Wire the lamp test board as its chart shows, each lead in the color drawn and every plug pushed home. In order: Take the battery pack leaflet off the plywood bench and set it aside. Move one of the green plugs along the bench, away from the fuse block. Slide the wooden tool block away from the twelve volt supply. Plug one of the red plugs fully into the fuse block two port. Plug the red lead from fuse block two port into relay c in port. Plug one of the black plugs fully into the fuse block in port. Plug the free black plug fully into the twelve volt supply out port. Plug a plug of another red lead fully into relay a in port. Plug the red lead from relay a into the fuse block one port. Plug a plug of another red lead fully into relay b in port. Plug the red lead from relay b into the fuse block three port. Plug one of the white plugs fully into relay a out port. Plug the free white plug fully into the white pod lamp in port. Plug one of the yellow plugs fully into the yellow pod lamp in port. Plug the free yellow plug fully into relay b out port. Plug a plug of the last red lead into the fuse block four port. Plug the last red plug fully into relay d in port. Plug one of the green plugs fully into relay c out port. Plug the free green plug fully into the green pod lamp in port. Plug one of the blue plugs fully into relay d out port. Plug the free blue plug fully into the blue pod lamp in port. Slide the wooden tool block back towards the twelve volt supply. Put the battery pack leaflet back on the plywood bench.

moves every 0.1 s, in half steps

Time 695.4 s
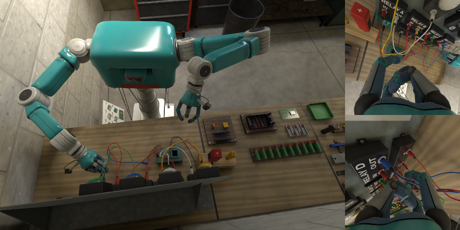C566 R426707273553573457524536590000t500522580i515500623m500492598r485500623e347678347 L516668319482580443476440424000t500478580i515500623m500507598r485500623e587631388

R518518501497500500500
R516514501497498500500
R509506503
R503502503
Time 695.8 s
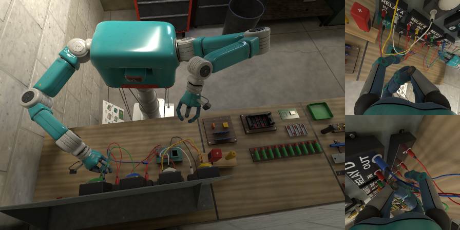C566 R429710273553573456524537590000t500522580i515500623m500493598r485500623e348680346 L516668319482580443476440424000t500478580i515500623m500507598r485500623e587631388

hold
hold
Ri491500499r510500499
Ri488500497r512500497
Ri489500497r511500497
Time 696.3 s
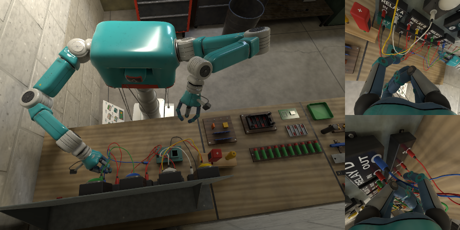C566 R429711273553573456524537590000t500522580i509500622m500492598r491500622e348680346 L516668319482580443476440424000t500478580i515500623m500508598r485500623e587631388

hold
hold
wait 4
R499496504
R496496507500502500500
